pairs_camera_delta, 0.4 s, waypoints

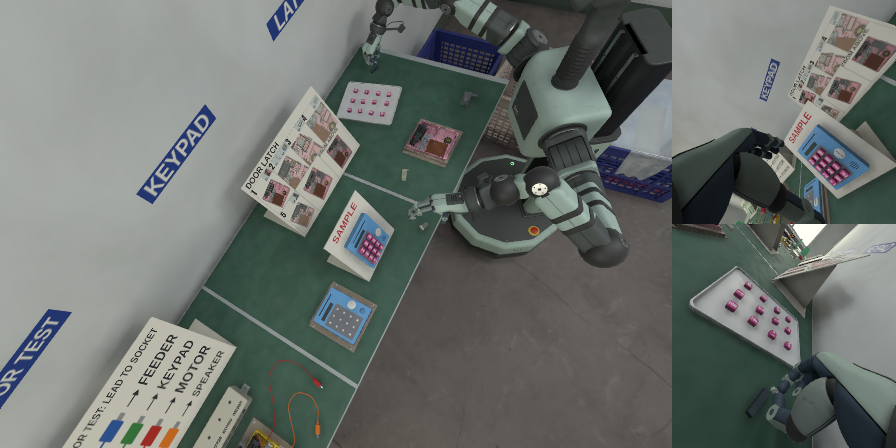R 156 -673 1383, 18 36 92, -68 71 -15, 0, tips 15 30 90, 16 43 91, 6 37 56, -9 35 50. L 247 -21 896, -31 52 79, 95 24 21, 81, tips 13 10 103, 18 -89 104, 3 -89 105, -11 -90 102. Base. Camera 1093, -19 -36 -91

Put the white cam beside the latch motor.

R: position x=+41 y=+24 z=-60 rotation rx=+0.9 ry=-12.8 rz=-12.4 thumb thumb_x=+0 thumb_y=+2 thumb_z=-1 index index_x=+1 index_y=-2 index_z=-1 middle middle_x=+0 middle_y=+0 middle_z=+0 ring ring_x=+0 ring_y=+0 ring_z=+0 | L: position x=+1 y=+1 z=-1 rotation rx=+0.1 ry=+0.0 rz=+0.0 | base forward=+0 left=+0 turn_left=+0.0
